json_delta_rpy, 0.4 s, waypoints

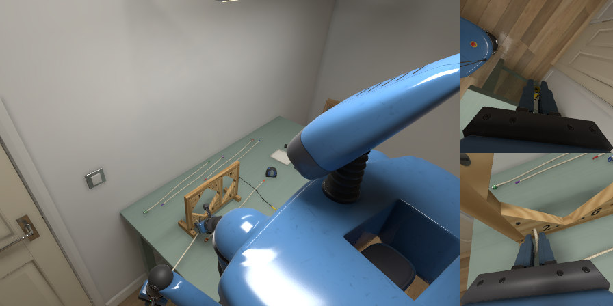R 632 61 71, 72 12 -68, 12 -99 -4, 14. L 321 409 182, 20 19 -96, 69 67 28, 14. Base. Camera -193 452 1215, 66 -45 -60, -54 -84 4

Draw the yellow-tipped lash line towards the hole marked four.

{"right": {"position": {"x": -0.1, "y": -0.3, "z": 0.1}, "rotation": {"roll": -0.1, "pitch": -0.1, "yaw": 0.1}, "grip": 0.00}, "left": {"position": {"x": -19.4, "y": 27.4, "z": 6.6}, "rotation": {"roll": 0.5, "pitch": 0.4, "yaw": -0.5}, "grip": 0.00}, "base": {"forward": 0.0, "left": -0.1, "turn_left": 0.0}}
